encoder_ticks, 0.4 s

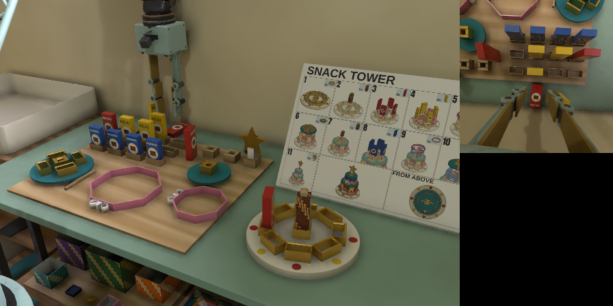R joints -13 39 94 -1 48 18, 823 185 99, -1 -1 -100, 8 100 -1, 56. Torso joints 19. Camera -140 -580 551, 77 45 -45, 49 -87 -4
1895,2491,3116,2038,2594,2258,56,19

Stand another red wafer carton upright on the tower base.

1897,2514,3141,2046,2535,2246,56,19
